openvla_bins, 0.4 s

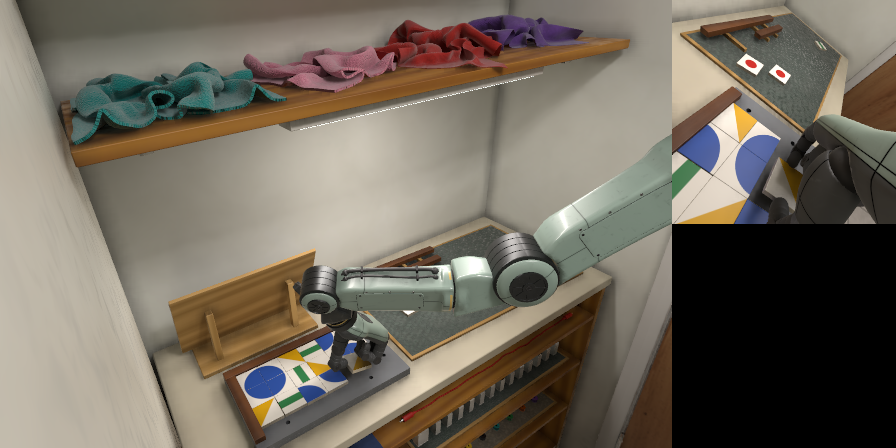R 43 307 945, -11 92 39, 85 -12 51, 27, tips 21 25 129, 22 88 130, 8 54 76, -14 51 67. Camera 769, -6 -88 -48

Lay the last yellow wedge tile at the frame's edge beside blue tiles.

128 130 130 129 129 127 27 128 128 128 128 128 128 128 128 128 128 128 128
